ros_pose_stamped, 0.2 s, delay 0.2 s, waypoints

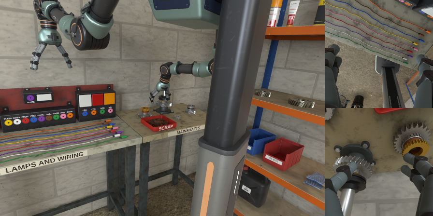R 464 -397 112, 35 -20 -92, 46 89 -1, 78, tips 0 -47 146, 12 49 147, -12 47 147. L 606 186 340, 0 0 -100, 0 -100 0, 126, tips 0 75 145, 12 -74 147, -12 -74 147. Base. Camera -283 598 449, 56 -77 -30, -80 -60 6
right_pose: {position: {x: 0.4640, y: -0.3969, z: 0.1120}, orientation: {x: 0.233, y: 0.951, z: -0.055, w: 0.196}}
right_gripper: {position: 0.0782}
right_thumb: {thumb_x: 0.0000, thumb_y: -0.0473, thumb_z: 0.1456}
right_index: {index_x: 0.0115, index_y: 0.0491, index_z: 0.1466}
right_middle: {middle_x: -0.0115, middle_y: 0.0469, middle_z: 0.1467}
left_pose: {position: {x: 0.6063, y: 0.1862, z: 0.3398}, orientation: {x: -1.000, y: 0.000, z: 0.001, w: 0.001}}
left_gripper: {position: 0.1261}
left_thumb: {thumb_x: 0.0000, thumb_y: 0.0751, thumb_z: 0.1454}
left_index: {index_x: 0.0115, index_y: -0.0741, index_z: 0.1465}
left_middle: {middle_x: -0.0115, middle_y: -0.0741, middle_z: 0.1465}
base: {forward: 0.0000, left: 0.0000, turn_left: 0.000}

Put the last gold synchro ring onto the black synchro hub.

right_pose: {position: {x: 0.5047, y: -0.3313, z: 0.0960}, orientation: {x: 0.188, y: 0.963, z: -0.039, w: 0.191}}
right_gripper: {position: 0.0719}
right_thumb: {thumb_x: 0.0000, thumb_y: -0.0458, thumb_z: 0.1456}
right_index: {index_x: 0.0115, index_y: 0.0429, index_z: 0.1466}
right_middle: {middle_x: -0.0115, middle_y: 0.0434, middle_z: 0.1467}
left_pose: {position: {x: 0.6070, y: 0.1862, z: 0.3396}, orientation: {x: -1.000, y: 0.000, z: 0.000, w: 0.000}}
base: {forward: 0.0000, left: -0.0006, turn_left: 0.000}
